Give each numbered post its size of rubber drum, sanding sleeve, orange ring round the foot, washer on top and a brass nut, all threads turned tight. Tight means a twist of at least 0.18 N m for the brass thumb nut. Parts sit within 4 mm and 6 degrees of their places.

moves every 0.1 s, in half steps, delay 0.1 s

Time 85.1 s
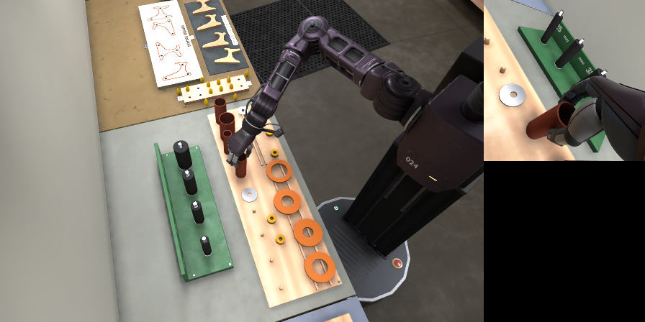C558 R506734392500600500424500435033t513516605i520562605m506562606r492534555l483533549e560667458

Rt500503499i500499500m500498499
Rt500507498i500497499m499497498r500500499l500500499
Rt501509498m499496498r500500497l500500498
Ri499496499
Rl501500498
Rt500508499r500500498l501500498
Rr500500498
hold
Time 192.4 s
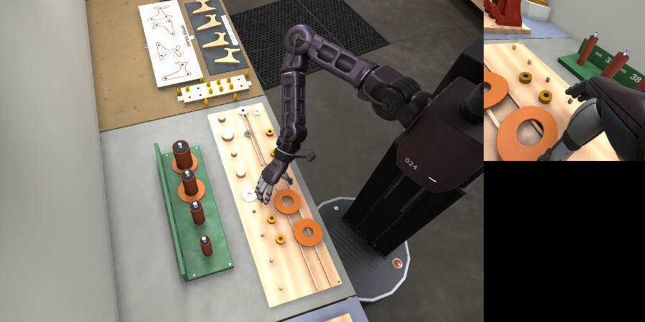C558 R538745366519595474426496433081t513483600i518592603m503596602r490596599l477594582e550668450

R540506488502482499500
R521506494
hold
R501500498
hold
hold
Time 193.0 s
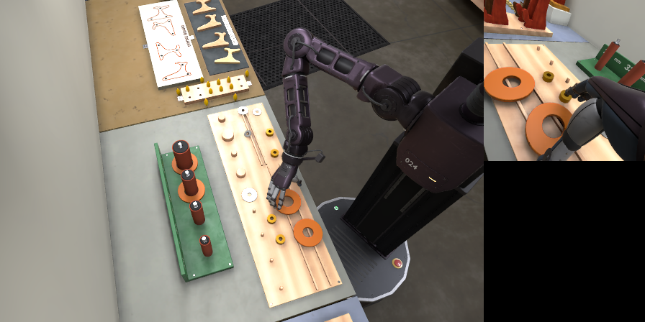C558 R544746365521595477432497427081t513483600i518592603m503596602r490596599l477594582e550670449

hold
R501512498
R501524498
R501532498
R501532498
R501528498
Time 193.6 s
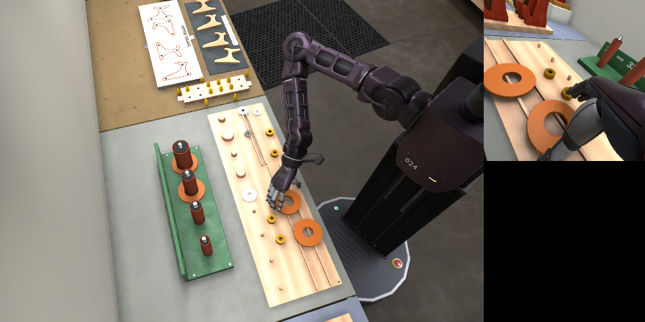C558 R544751365521595477431497427081t513483600i518592603m503596602r490596599l477594582e550675449

R502520499
R502512499
hold
hold
Rt500504502i500493502m500494503r500494503l500492505
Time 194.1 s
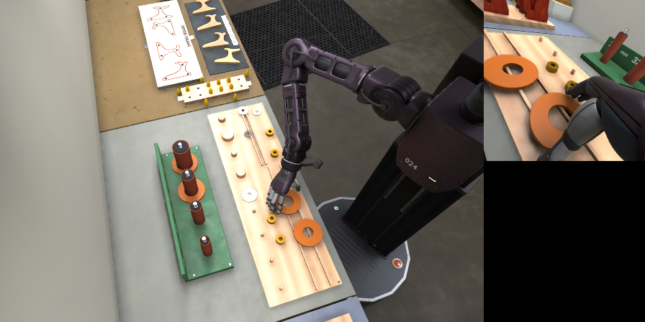C558 R544755365521595477432497427081t513483600i518592603m503596602r490596599l477594582e550677448

Rt500511504i500492502m500488503r500488503l500492506
Rt500512505m500488503r500488503
Rt500502501i500501500m500502500r500494501l500496502
Rt500504501i500498501m500505499
Rt499505501
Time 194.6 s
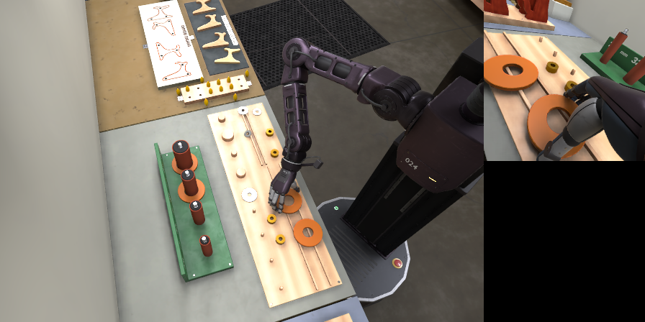C558 R544755365521595477432497427081t513486602i518586605m503590605r490584602l477582589e550677448

Rt499508502i499493501m500496501r500497500l500499501
Rt499510504i499492501r500496500
hold
R499502498
hold
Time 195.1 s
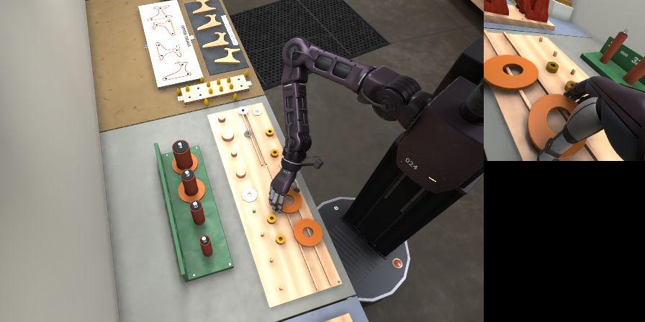C558 R544755365521595477431497427081t513487602i518585605m503586606r490581602l477581589e550677448

hold
R494484495
R484464494501506502500
R457450488501518502500
R434446482500530500500
R419446480500536500500
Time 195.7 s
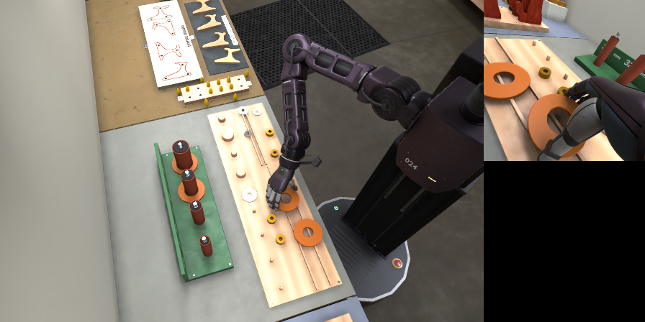C558 R538747363518595475426497433081t512488603i518585605m503586606r490581602l477581589e549673448

R415446479500538500500
R415448479500538500500t500508502
R415448479500538500500
R414448477501540502500e480520473
R414448477501540502500e477528465
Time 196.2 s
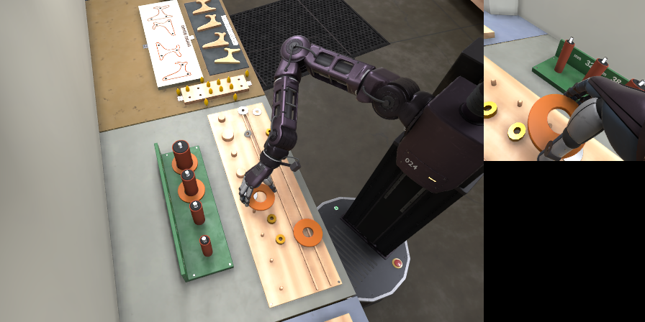C558 R515734359510595471408498462081t512488602i518585605m503586606r490581602l477581589e546677444

R414446477501540502500e475532457
R417450478500538500500e473532450
R414450477501538502500
R412454476501540502500
R410462476501540502500e468518426
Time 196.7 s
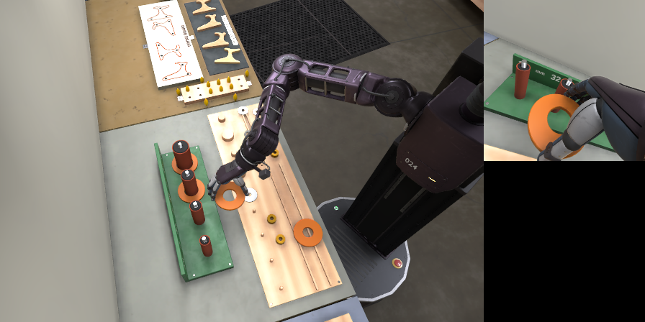C558 R492721353499595470400498496081t512488602i518585605m503586606r490581602l477581589e539685430

R412476478501538502500e468498426
R426500482501530502500e476496440
R446526487501520502500e487506456
R473538493501510502500e495512474
R491536498
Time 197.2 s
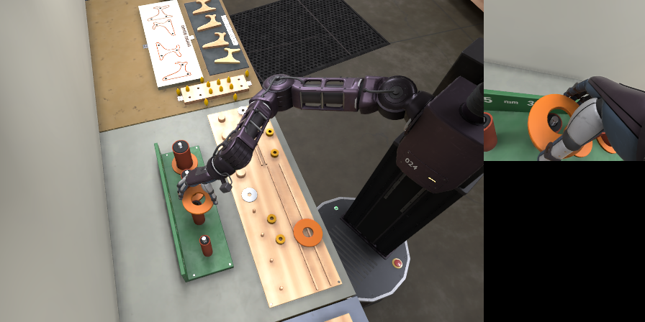C558 R473720349492595471402498522081t512488602i518585605m503586606r490581602l477581589e533686416

R502522501
R502508501
R502500499501500502500
hold
hold
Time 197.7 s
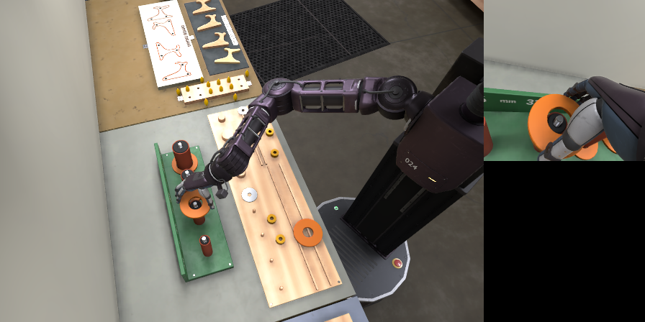C558 R472724349491595471403497522081t512488602i518585605m503586606r490581602l477581589e534687416

R502500499
R499500498504500499500
R498504499t501508503i500492502
R499508498503500497500
R502510499
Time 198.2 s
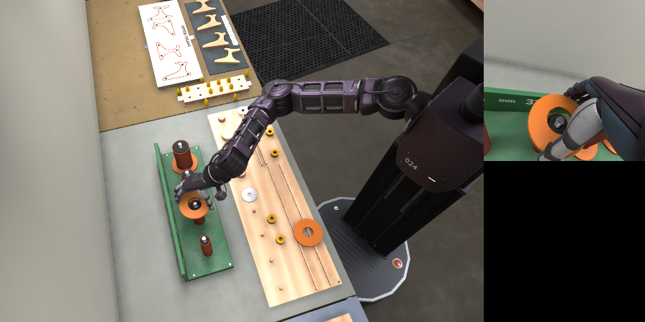C558 R472726348492596473402498522081t513487602i518585605m503586606r490581602l477581589e533688414

R504510499500500500500
R502510499
R502510499
hold
hold
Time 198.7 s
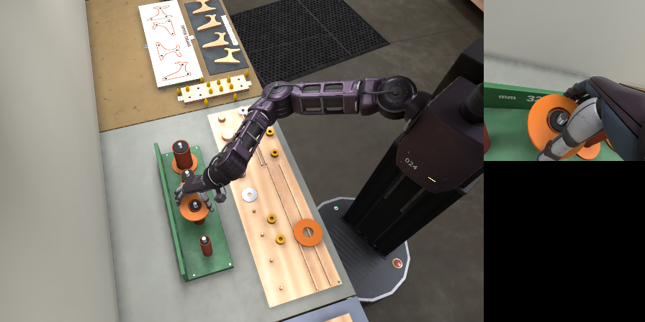C558 R472728348492596473403498522081t513487602i518585605m503586606r490581602l477581589e534689414

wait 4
R504496499
hold
hold
hold
R502516501490500503500
R503536503479500506500
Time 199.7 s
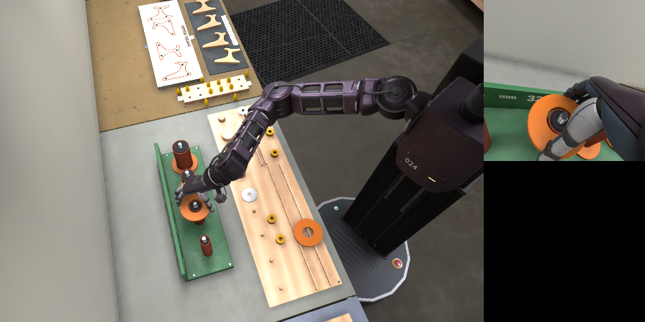C558 R472728348492596472403498522081t513487602i518585605m503586606r490581602l477581589e534689415

R504554505474500505500
R504564505474500505500
R503570503
R502570501494500502500
R503556497
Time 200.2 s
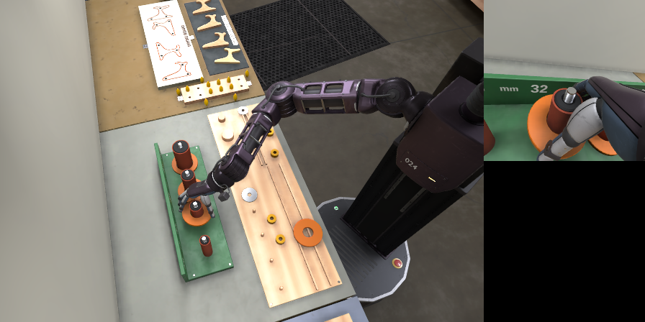C558 R472744349488589456403498522081t513487602i518585605m503586606r490581602l477581589e538696419

R503540497
R502520499
hold
hold
hold
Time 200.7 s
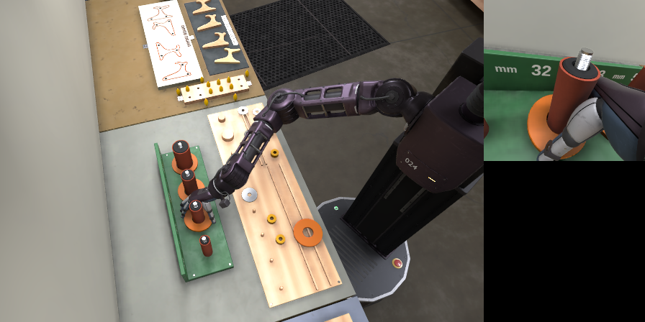C558 R472751349488589456403498522081t513487602i518585605m503586606r490581602l477581589e539699417

Rt500504501i499496501
Rt500501500i500499500r500500501
Rt500498499i500502500m500502500r500502500l500502499
Rt500496498i500504499m500505499r500505500l500503498
Rt500495497i500508497m500507498r500512498l500507496
Rt500499499m500506498r500511497
Rl499507496
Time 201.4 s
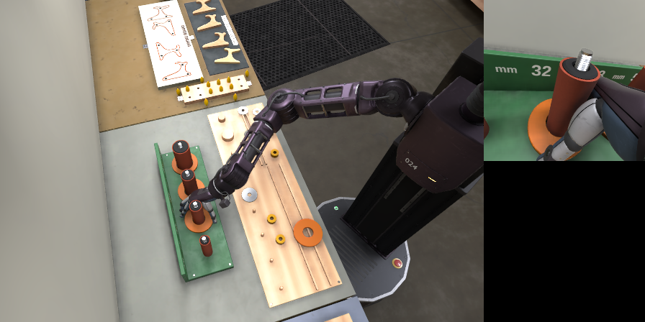C558 R472751349488589456403498522081t513482600i518590604m503591604r490590602l477586587e539699417

Rt502502501i500503498
Rt502502501m500501499r500501500l500503498
hold
Ri500503498
Rt498500500
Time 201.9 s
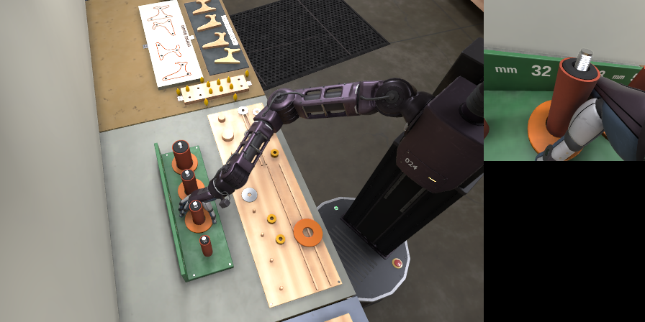C558 R472751349488589456403498522081t515485601i518590604m503594603r490595600l477592583e539699417

hold
hold
R502476499
R502452499e491472513
R502422499
R504402501t500498499i500505497m500502499r500502499l500502498
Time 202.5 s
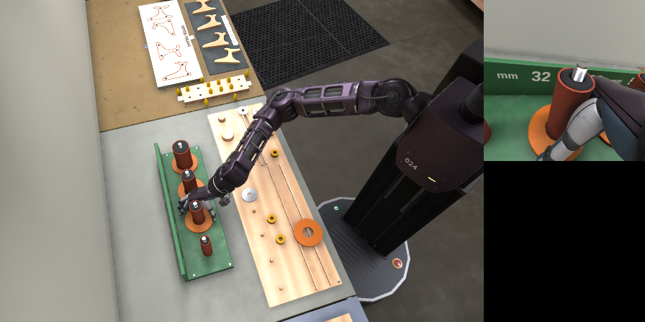C558 R472745349488589456403498522081t513485601i518590604m503594603r490595600l477592583e537695419

R508390500500498500500i500505497
R516390497500492500500i500505497
R542410494504482501500i500504497
R571434492507472502500
R595468489507466502500
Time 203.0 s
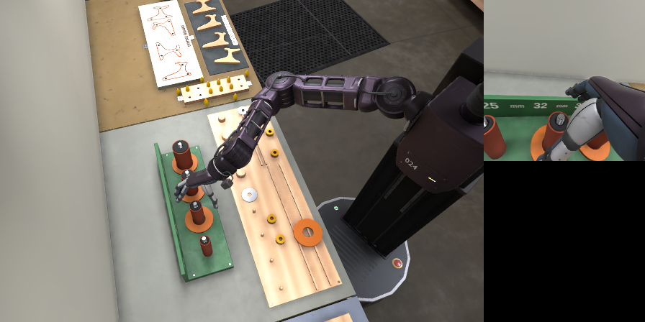C558 R477720348491590457401497514081t513483600i517592603m503596602r490596599l477594581e536685425

R607500488507464502500
R609524487506462500500
R608536485506462500500
R606540486506462500500
R606542486507464502500
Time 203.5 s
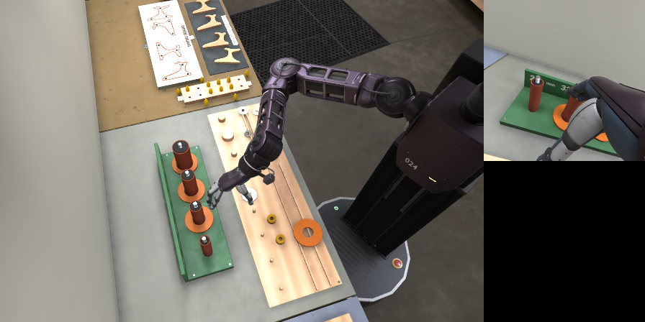C558 R504722345502592461402495482081t513483600i517592603m503596602r490596599l477594581e540683433

R606542486507464502500e507502510
R604542486506464500500
R604542486506462500500
R604542486507464502500
R604542486507464502500
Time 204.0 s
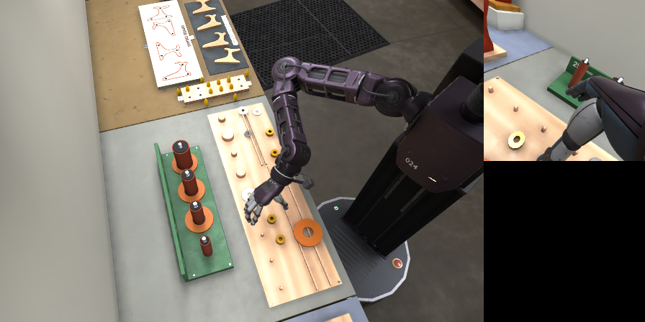C558 R531733342512594469413495452081t513483600i517592603m503596602r490596599l477594581e542687434

R604544484508464500500
R596542485506466500500
R582538489505472503500
R558530493504482501500
R538524495502490499500
